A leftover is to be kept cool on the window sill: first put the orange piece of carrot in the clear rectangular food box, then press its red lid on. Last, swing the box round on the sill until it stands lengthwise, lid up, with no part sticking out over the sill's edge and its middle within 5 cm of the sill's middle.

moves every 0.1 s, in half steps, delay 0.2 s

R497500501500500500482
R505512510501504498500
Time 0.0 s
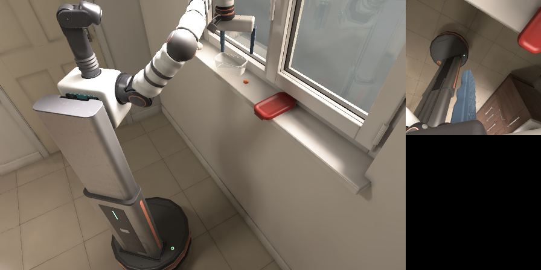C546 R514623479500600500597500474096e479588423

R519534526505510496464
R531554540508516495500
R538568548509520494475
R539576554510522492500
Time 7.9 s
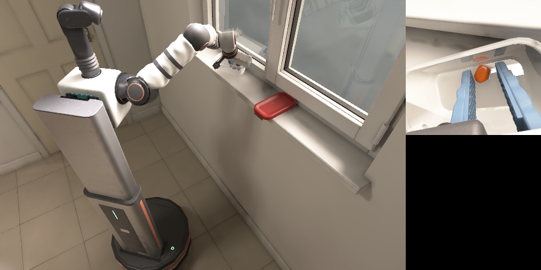C546 R528674538517585550583516446031e488598456

R498480499
R499454497
R498424496499500497500
R495406492498498496503
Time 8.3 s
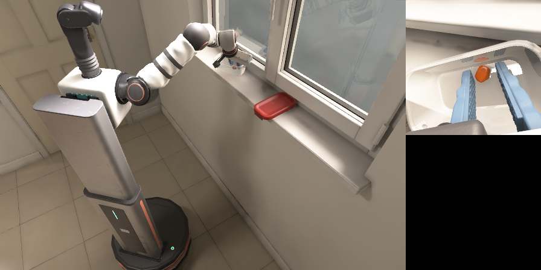C546 R529669538517585550583516446031e487596456

R501414472491486485500
R508432451481474471506
R515446443478470464500
R518452447480470461503
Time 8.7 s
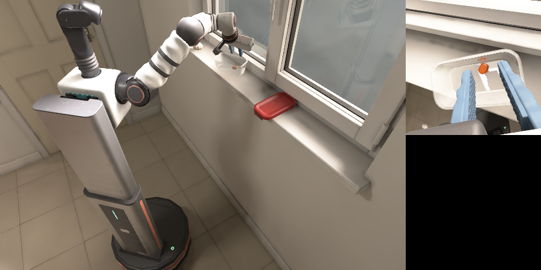C546 R530650531524586545590497456037e484590449

R517452456482472457500
R514448464483474456500
R512444470485476454500
R510442473487478454500
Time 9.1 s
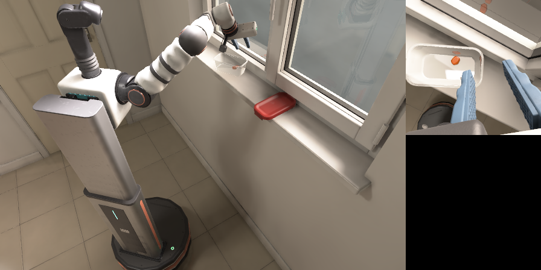C546 R534640522540582541591468476040e487592436

R510442478489480450500
R509442479489482450500
R504442479491484449500
R501442477492486447500
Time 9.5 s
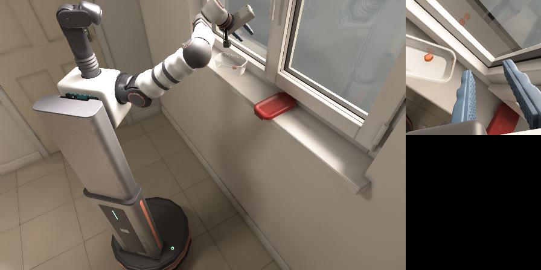C546 R537625516564564542572431495040e491599427

R499444473492494450500
R497450467492500450500
R493466460491506456500
R492480454493514467500
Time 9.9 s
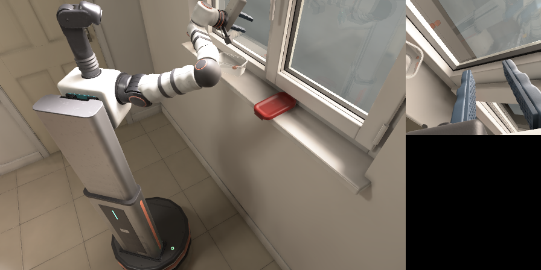C546 R537615510581541542545411502040e498617424

R497482453498518475500
R503480452501520479500
R506478454506520483500
R510476456509520487500
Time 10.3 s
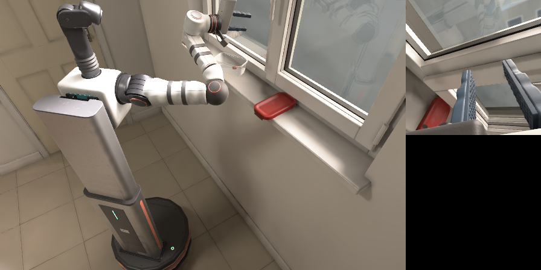C546 R537609498593522530524403498040e503639432

R511476457509522489500e491556554
R510478459508522491500e485556571
R507480459507522493500e481546569
R506482461507524493500e493514526
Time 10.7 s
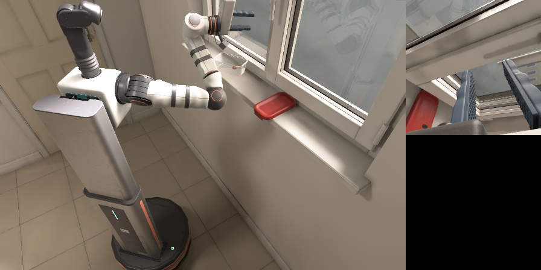C546 R540605489597514519517402490040e501653446

R505486460507524493500e506490480
R504486457506524494500e509486472
R506484458506522494500e503490488
R503484462503522495500e496506517
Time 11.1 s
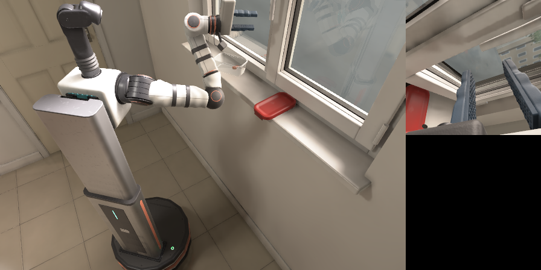C546 R541602480600509502510402482040e501653447

R500482464501526496500e483524563
R494480465498530496500e475524586
R482478462491538499500
R472476458486544503500
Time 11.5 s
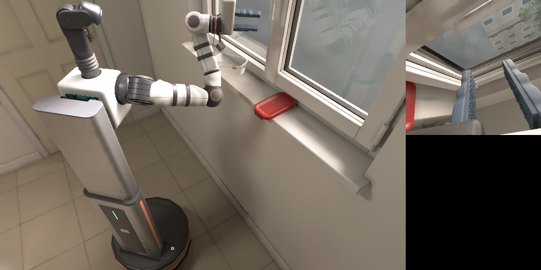C546 R542597470598506480502402480040e498656458

R467474467484542506500
R468478476483532508500
R479486489490518505500
hold
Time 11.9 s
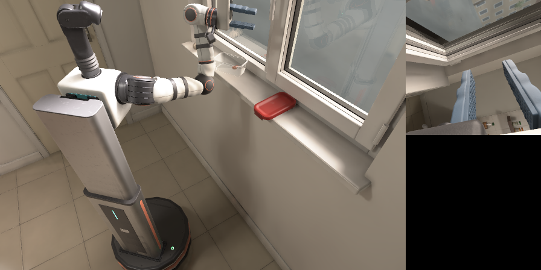C546 R536593464589507455503401490040e491654475

hold
hold
hold
R494498501
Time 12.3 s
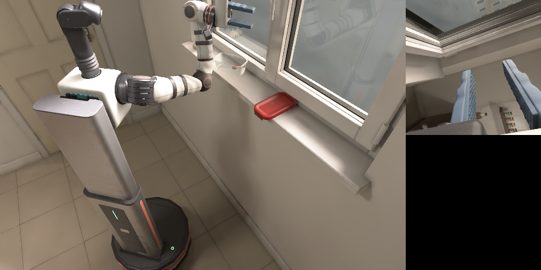C546 R536593463588507453503400491040e490653476

hold
hold
hold
hold
R496502499
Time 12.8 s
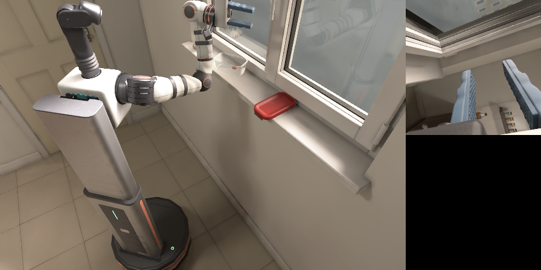C546 R536593463588507453503400491040e490653476

R496508499e501510498
R497516501e500518500
R497522501e500524500
R497528501e501530498
R496536499e502538497
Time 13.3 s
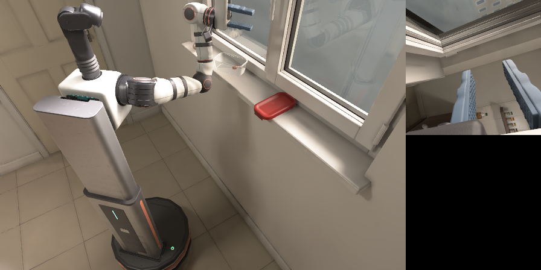C546 R536596464588507453503400491040e490657476

R497542498e504544493
R497548498e504548491
R497550501e504550491
R497546501e503546492
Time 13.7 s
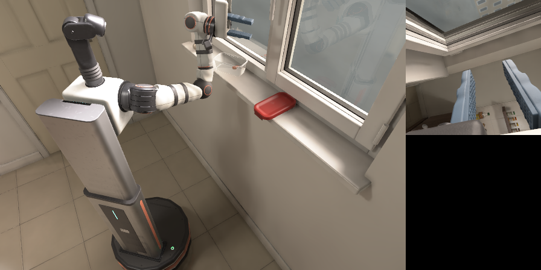C546 R536606463588507453503400491040e490667475

R496542499e502542497
R496538499e500540500
R496538499e500540500
R497544501e503544495
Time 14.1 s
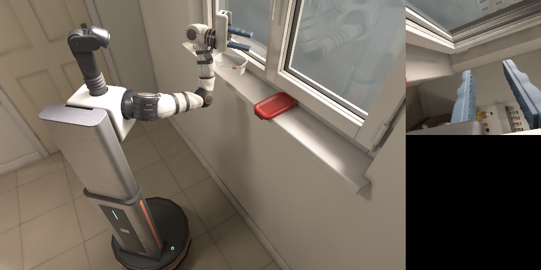C546 R536615464588507453503400491040e490676475

R498540499e502542497
R498538499e501540498
R496542499e502542497
R496540499e501542498
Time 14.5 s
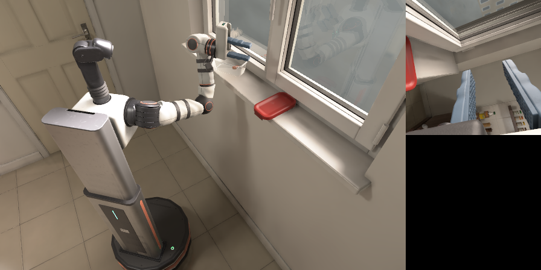C546 R536625463588507453503400491040e490686475

R496540499e501540498
R497540501e501540498
R498540499e502542497
R498542499e502542497
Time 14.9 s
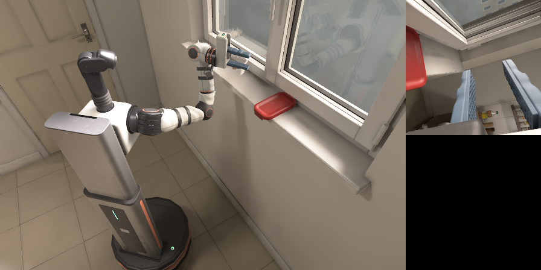C546 R535635464588507453503400491040e490695475

R496544499e502544497
R496540499e501542498
R497538501e501540498
R497538501e501538498
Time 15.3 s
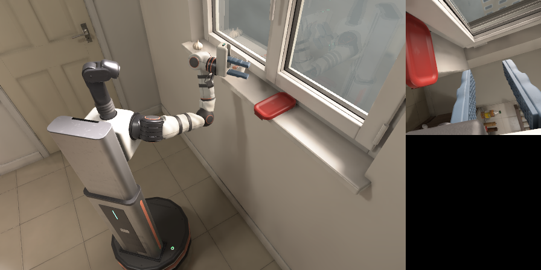C546 R535644464588507453503400491040e490705475

R498540499e502540497
R497540498e501540498
R496542499e501542498
R497540501e501542498
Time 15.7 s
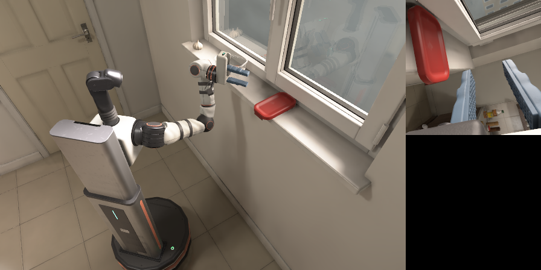C546 R536654463588507453503400491040e490714475

R497540501e501542498
R498540499e501540498
R498542499e502542497
R496542499e502544497
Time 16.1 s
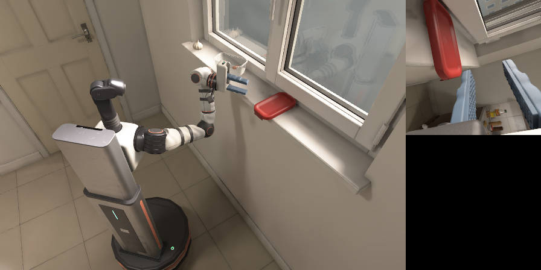C546 R536663464588507453503400491040e490724475

R496542499e502542497
R497540501e501540498
R498534499e501536503
R498528499e497532508
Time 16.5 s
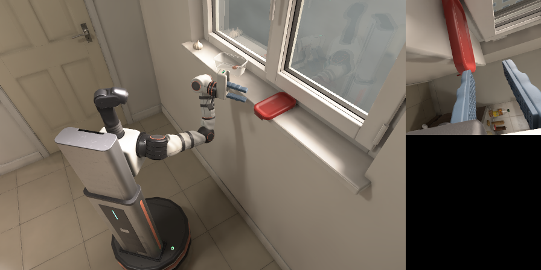C546 R535672464588507453503400491040e490733475

R497522501e498524506
R496514499e500516500
R496506499
hold
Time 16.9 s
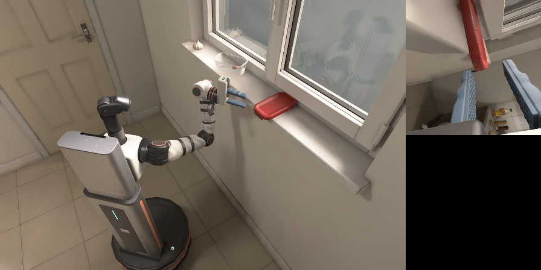C546 R536678464588507453503400491040e490739477

hold
R514502490
R529504481
R533502479499500502500
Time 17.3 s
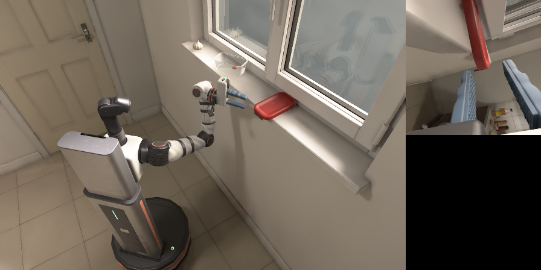C546 R536679463588507453503400491040e491739475

R528500483
R522500488
R519498489501500498482
R512496493
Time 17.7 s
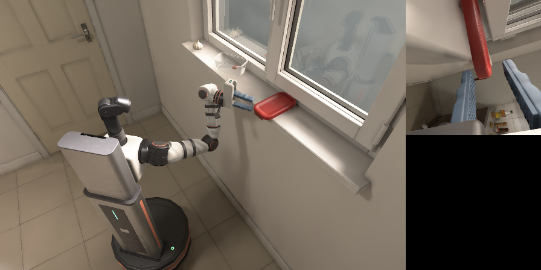C546 R543679459588507452504400492040e496738466

R501496498500500500469
R496494502
R497494501
hold
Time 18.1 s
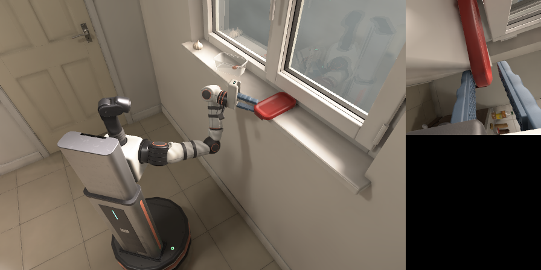C546 R546678458588507452503400491016e497737465

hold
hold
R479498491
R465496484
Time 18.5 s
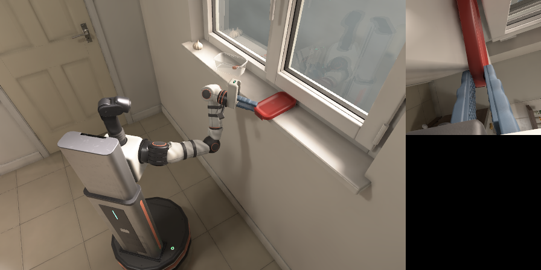C546 R546678458588507452504400491016e497737465

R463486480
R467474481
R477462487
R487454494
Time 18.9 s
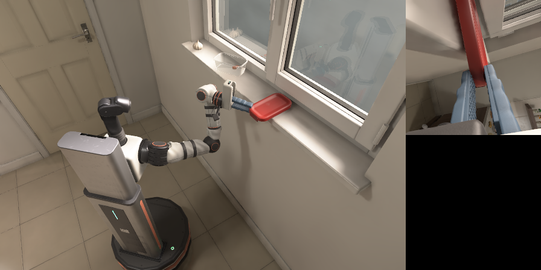C546 R538675454588508453504400491017e496736467

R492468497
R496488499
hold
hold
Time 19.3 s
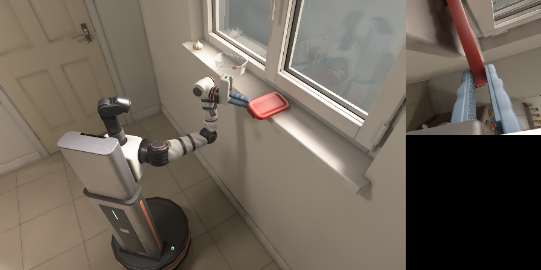C546 R537669453588507452504400491018e493731474

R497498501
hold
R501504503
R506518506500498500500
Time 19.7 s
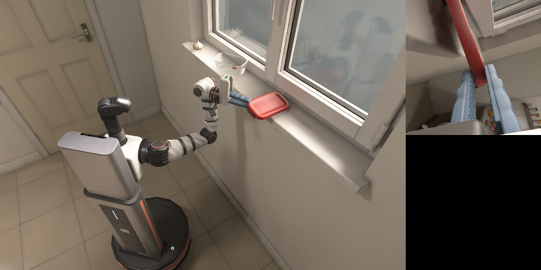C546 R537669453588507452503400491016e493731474

R512528508
R513530509500498500500
R512530508500498500500
R510528507500498500500
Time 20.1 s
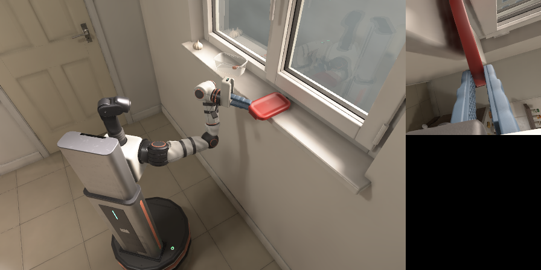C546 R540675455588506453502400492016e496736467

R508522505
R502512504
R499504502503498502510
hold
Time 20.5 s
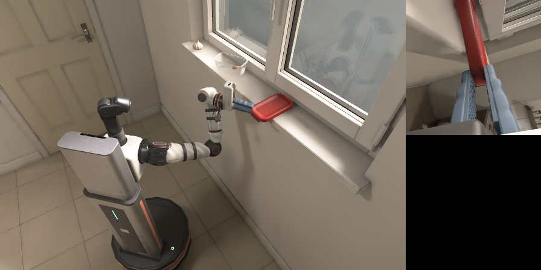C546 R542679456589505454501400492012e498738460

hold
hold
hold
hold
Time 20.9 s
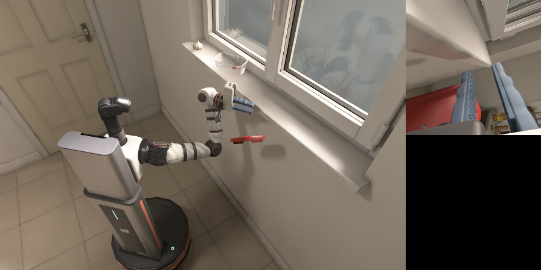C546 R542679456589506455502400491026e498738460

hold
hold
hold
hold
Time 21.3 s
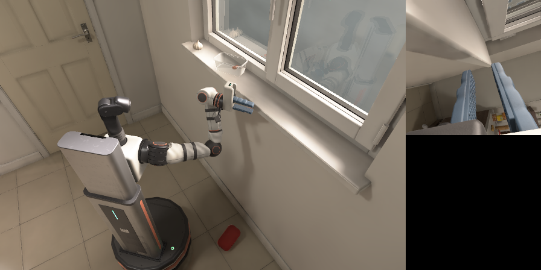C546 R542679456589506455502400491026e498738460

hold
hold
hold
hold
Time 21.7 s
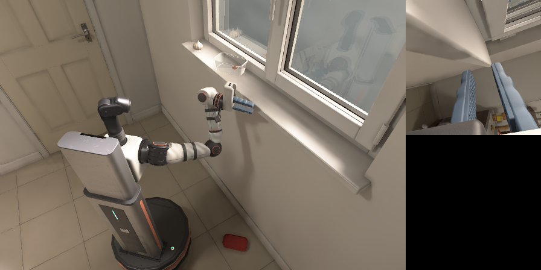C546 R542679456589506455502400491026e498738460

hold
hold
R481518519505502492500
R463542538511504483503
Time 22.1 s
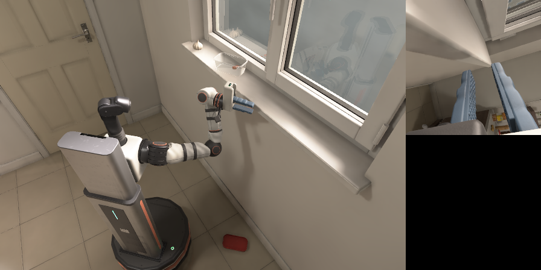C546 R541680456589506454501400490026e498738460

R456560550517502478500
R455574552525500473504
R462586547532496476500
R472594544538490479500
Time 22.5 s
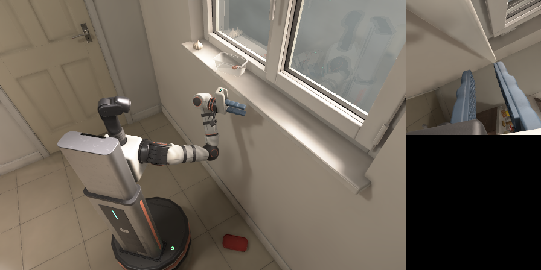C546 R532695467589496454483405475030e493751461

R484600540541486481500
R496604536546484485500
R505606532548482493500
R512606529548482500500
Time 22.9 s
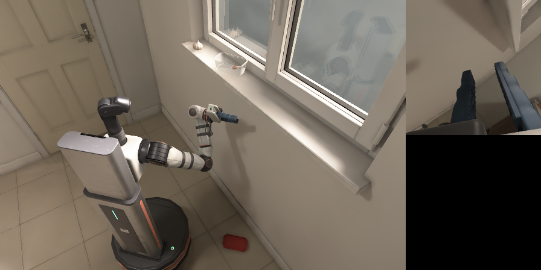C546 R530717475593497463475421444030e485766453

R516608523549486506500
R518610516548490510500
R517610511546494513500
R516612505546498518500
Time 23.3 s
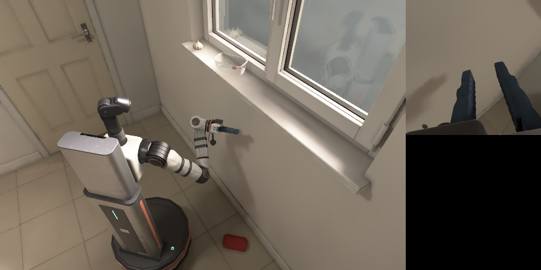C546 R533738479596510473483443420030e482771440

R513612499543506521500
R511610490542512523500
R505606484540516523500
R501602477535518523500
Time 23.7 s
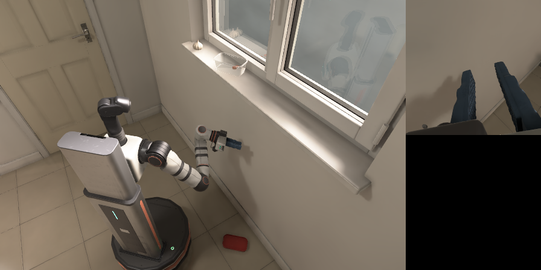C546 R537767478591534477485474405030e481770430

R497600472534522522500
R495600468531526522500
R488602464528530523500
R483602460525532524500
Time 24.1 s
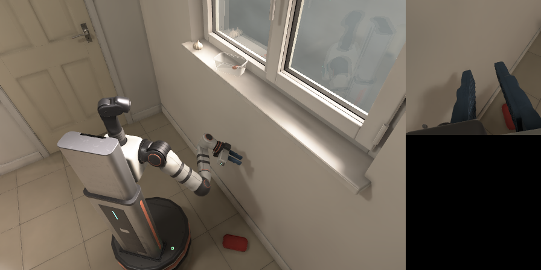C546 R537787473581552473473493404030e483766422

R478600457525534524500
R475600455524536522500
R471598453524536522500
R465596451524538522500
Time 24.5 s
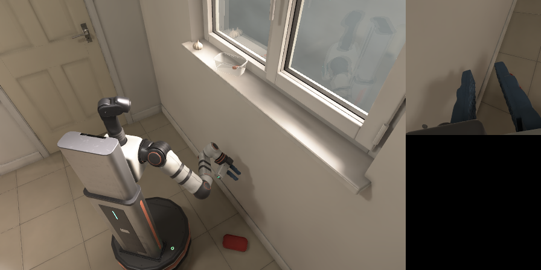C546 R533810462563569466449504414030e482764416

R461592450522540524500
R457592453522542524500
R455586456522544521500
R454582458523544520500
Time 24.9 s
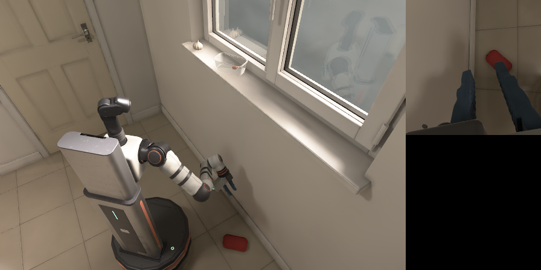C546 R525831451539585464424507435030e482761411

R455576463525542521500
R456572469526542519500
R459566475527542517500
R463560480529542514500
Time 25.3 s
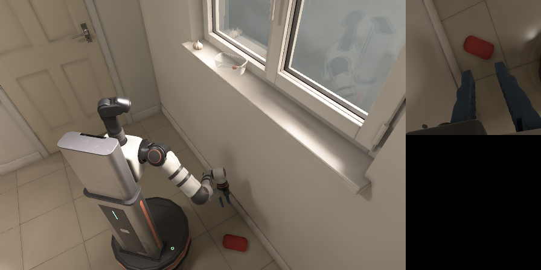C546 R515849442515595471406504466030e480760407

R470556483533540512500
R479550489535538509500
R487544494536538504500
R495538497536536500500
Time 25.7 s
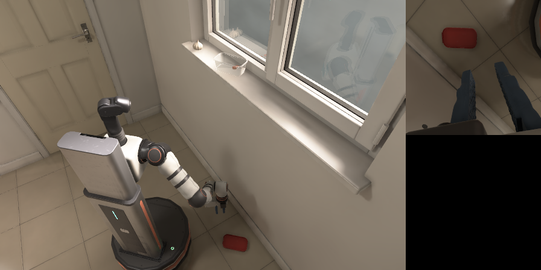C546 R508863438500600496400500502030e477760404

R504528498534530496500
R509516497529522492500
R508508498518512495500
hold
